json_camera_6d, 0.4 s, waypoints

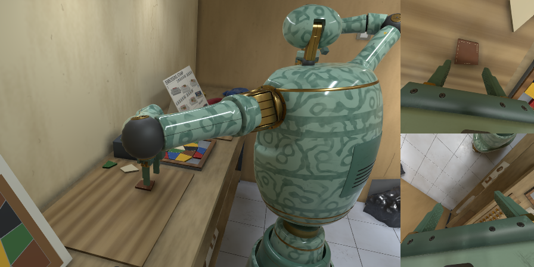R 464 -247 1300, -4 92 40, -77 22 -60, 110. L -165 144 986, -5 91 40, 27 -38 89, 68. Base. Camera 585, 4 -92 -40
{"right": {"position": [0.464, -0.247, 1.300], "rotation": [0.637, 0.335, -0.694, -0.770, 0.224, -0.598], "gripper": 0.110}, "left": {"position": [-0.165, 0.144, 0.986], "rotation": [-0.961, -0.153, 0.231, 0.273, -0.376, 0.885], "gripper": 0.068}, "base": [0.000, 0.000, 0.000]}

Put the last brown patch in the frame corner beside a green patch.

{"right": {"position": [0.464, -0.247, 1.301], "rotation": [0.637, 0.335, -0.694, -0.770, 0.224, -0.597], "gripper": 0.110}, "left": {"position": [-0.168, 0.167, 0.995], "rotation": [-0.965, -0.145, 0.218, 0.258, -0.380, 0.888], "gripper": 0.068}, "base": [0.000, 0.000, 0.000]}
